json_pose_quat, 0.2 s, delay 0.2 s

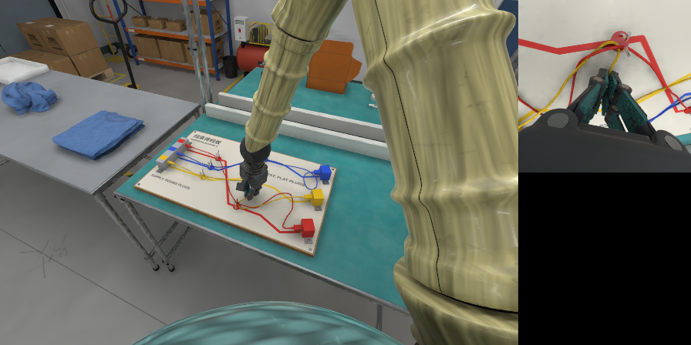R 647 -72 33, 14 5 -99, 83 54 14, 3. Camera 130 -14 660, 69 -11 -71, -16 -99 0
{"arm": {"position": [0.647, -0.072, 0.033], "rotation": [0.049, 0.474, 0.877, 0.053], "gripper": 0.003}}

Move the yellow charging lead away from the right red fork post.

{"arm": {"position": [0.649, -0.080, 0.032], "rotation": [0.053, 0.447, 0.891, 0.052], "gripper": 0.000}}
